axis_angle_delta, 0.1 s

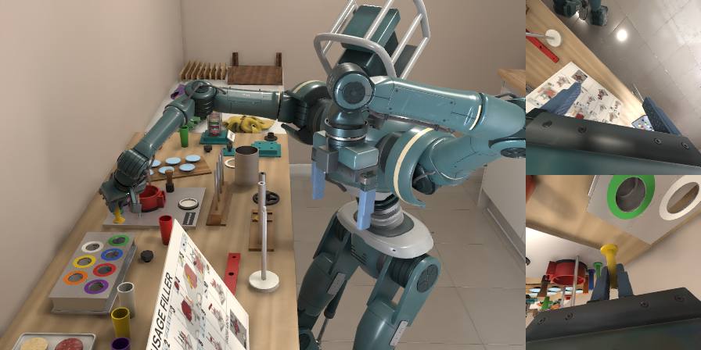R 593 -366 108, 12 -57 -81, 98 21 -1, 13. L 400 338 389, 0 0 -100, 0 100 0, 110. Base. Camera 928 938 826, -48 -76 -43, -85 53 1

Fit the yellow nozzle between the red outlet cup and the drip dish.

right position: -0.3 1.1 1.2; rotation: 0.45 0.06 -0.89 9.7; gripper: 0.1
left position: 0.0 0.0 0.0
base: 0.0 0.0 0.0
